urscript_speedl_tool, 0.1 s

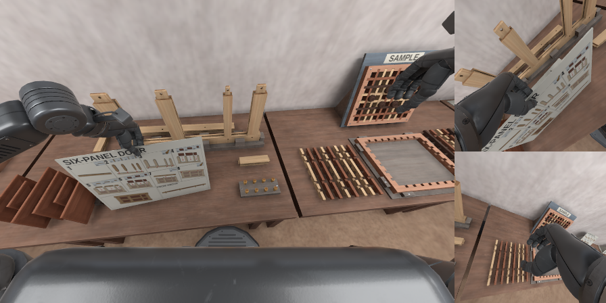R 411 226 309, 1 100 0, 30 -1 96, 40, tips 15 19 124, 21 74 126, 4 75 126, -12 75 121, -28 77 109. L -282 390 275, 2 97 -22, -4 -22 -97, 0, tips 16 -41 124, 20 -55 125, 3 -51 125, -13 -47 122, -28 -49 109. Base. Head 0 55. Camera 676, 0 82 57, 100 0 0

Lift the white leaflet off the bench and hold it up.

speedl(in_tool([0.000, 0.000, 0.000, 0.00, 0.00, 0.00]), a=5) # right
rq_move(148) # right
set_thumb([0.000, 0.000, 0.000]) # right
set_index([0.000, 0.000, 0.000]) # right
set_middle([0.000, 0.000, 0.000]) # right
set_ring([0.000, 0.000, 0.000]) # right
set_little([0.000, 0.000, 0.000]) # right
speedl(in_tool([-0.030, 0.124, 0.014, 0.01, -0.02, -0.04]), a=5) # left
rq_move(255) # left
set_thumb([-0.013, 0.006, 0.005]) # left
set_index([0.004, 0.014, -0.008]) # left
set_middle([0.000, 0.000, 0.000]) # left
set_ring([0.002, -0.011, -0.005]) # left
set_little([0.000, 0.000, 0.000]) # left
set_base([0.000, 0.000, 0.00])
set_head([0.00, 0.00])
